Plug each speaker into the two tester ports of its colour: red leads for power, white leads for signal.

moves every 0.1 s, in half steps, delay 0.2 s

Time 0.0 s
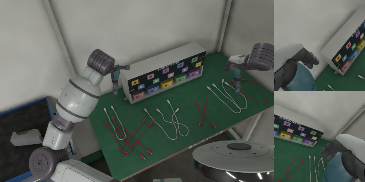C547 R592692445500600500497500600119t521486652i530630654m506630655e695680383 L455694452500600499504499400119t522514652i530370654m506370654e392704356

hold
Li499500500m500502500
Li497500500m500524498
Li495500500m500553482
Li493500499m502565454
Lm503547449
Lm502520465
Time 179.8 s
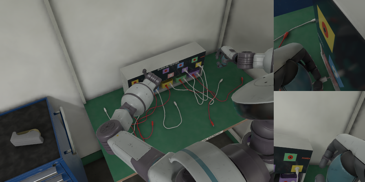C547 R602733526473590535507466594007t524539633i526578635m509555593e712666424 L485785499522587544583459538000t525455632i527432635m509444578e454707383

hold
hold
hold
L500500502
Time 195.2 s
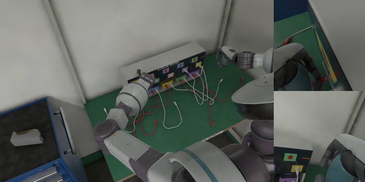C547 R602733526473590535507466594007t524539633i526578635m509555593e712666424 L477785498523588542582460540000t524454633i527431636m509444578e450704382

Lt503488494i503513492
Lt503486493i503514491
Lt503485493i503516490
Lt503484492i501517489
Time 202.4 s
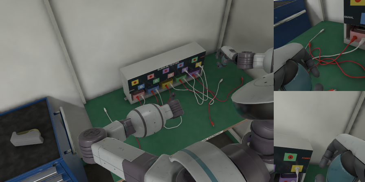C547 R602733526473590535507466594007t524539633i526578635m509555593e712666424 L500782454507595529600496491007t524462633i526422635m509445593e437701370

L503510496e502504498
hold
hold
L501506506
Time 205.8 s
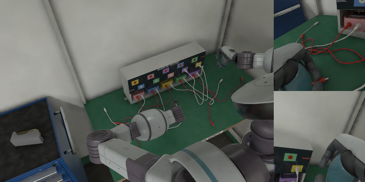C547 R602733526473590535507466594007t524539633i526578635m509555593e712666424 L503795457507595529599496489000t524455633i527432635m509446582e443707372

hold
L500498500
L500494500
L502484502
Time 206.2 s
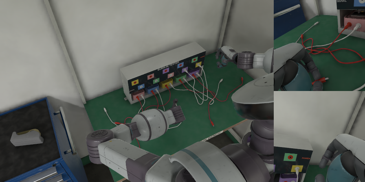C547 R602733526473590535507466594007t524539633i526578635m509555593e712666424 L503795457507595529599496489000t524455633i527432635m509445579e443707372

L505474507500498500500
L514460516500496498500
L524450528499494494500e513484526
L534436543499490492500e523480540
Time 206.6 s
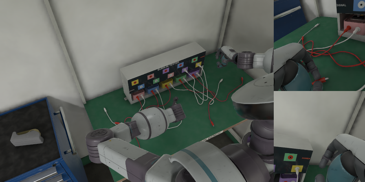C547 R602733526473590535507466594007t524539633i526578635m509555593e712666424 L504791458507595529599496490000t524455633i527432635m509445579e442706372

L543428556499486492500t502492496i502508496m500499500e533480549
L552426564499484490500t502493497i502507497e545484555
L555426570500484488500t502491496i502509495e550484558
L556426573500482488500t502489495i501510494e556484558
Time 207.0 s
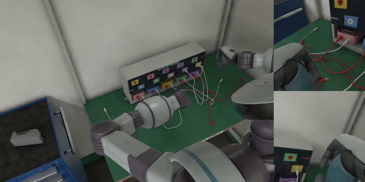C547 R602733526473590535507466594007t524539633i526578635m509555593e712666424 L512777467510595530600490498000t524455633i528432635m509444579e447702380

L558430573500482488500t502487494i501512493e563484557
L560434575502482486500t502486493i502513492e567482556
L562436577504482486500t502485492i503515491e571482556
L564446580504482486500t502484492e579484556
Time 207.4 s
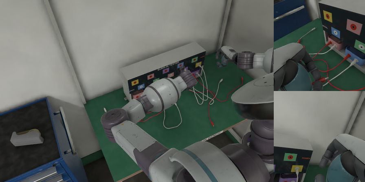C547 R602733526473590535507466594007t524539633i526578635m509555593e712666424 L524762483515594531598481510000t524455633i527432635m509444579e459699392

L567454582504480486500t503483491i503516490e585484554
L567456586504480486500e591480553
L567464584504480486500e591464553
L564478580506480487500e584440552
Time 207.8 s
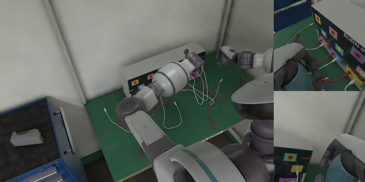C547 R602733526473590535507466594007t524539633i526578635m509555593e712666424 L538751500519592535593471524000t524455633i528432635m509444579e475695403

L558488575508482489500e579438543
L546502561505486491500e572466530
L536510545505490493500
L522514529505494495500
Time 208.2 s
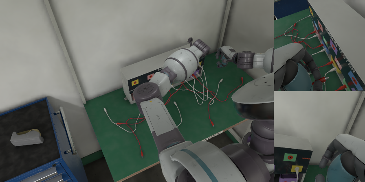C547 R602733526473590535507466594007t524539633i526578635m509555593e712666424 L551747517522589540586463535000t524455633i528432635m509444579e494685414

L512512518
L501510506502498500500t503485492i503515491
Lt502489495i501511494m500500499
Lt502493497i502508496
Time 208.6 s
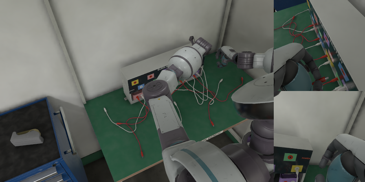C547 R602734526473590535507466594007t524539633i526578635m509555593e712666424 L555749523523587543583459538000t524455633i528432635m509444579e504684417

L500500500
hold
hold
hold
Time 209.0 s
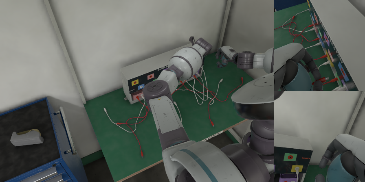C547 R602733526473590535507466594007t524539633i526578635m509555593e712666424 L555750523523587543583460538000t524455633i528432636m509444578e504685417

L494502511494498497500
L491502523491494495500
L485502532489492494500
L485502534489492494500t502490496i501510495m500500501
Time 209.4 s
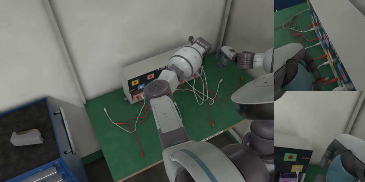C547 R602733526473590535507466594007t524539633i526578635m509555593e712667424 L554750524524588541582459540000t525455633i528432636m509444578e505684417

L486502528492496497500t502489495i501511494
L489500521t502487494i502513493
L492500513t502485492i503514491
L495498509t502489495i502511494m500500499
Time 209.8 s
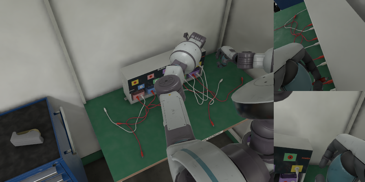C547 R602734526473590535507466594007t524539633i526578635m509555593e712666424 L552750530525590536579460546000t524455633i527432636m509444579e517680419

L495500507t502492496i500508495
L497500506500498500500
Lt502491495i501509494
Lt503489495i502511494m500500501
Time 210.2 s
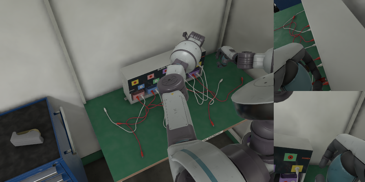C547 R602733526473590535507466594007t524539633i526578635m509555593e712666424 L551750532525590536579460546000t524455633i527432636m509444578e520679420

Lt503487494i503513492
Lt503486493i503514491
Lt504483491i503517489
L497500506
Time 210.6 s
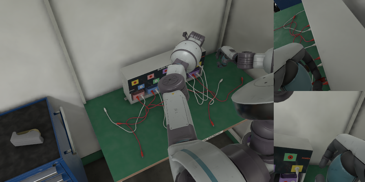C547 R602733526473590535507466594007t524539633i526578635m509555593e712666424 L551750532525590536579460546000t524454633i529432636m509444579e521679420

hold
L495500503i503516490
L495500503
L495500507
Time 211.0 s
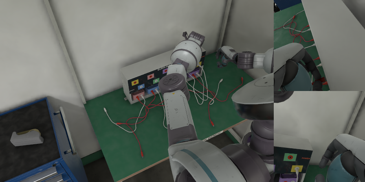C547 R602733526473590535507466594007t524539633i526578635m509555593e712666424 L551750533525590536579460546000t523454633i528432636m509444579e522679420

L495500509
L492500511
L490500513
L490500515
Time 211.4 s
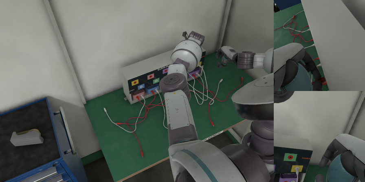C547 R602733526473590535507466594007t524539633i526578635m509555593e712666424 L551750533525590536579460546000t523454633i528432636m509444579e523679420

L490500515
L492500511
hold
hold
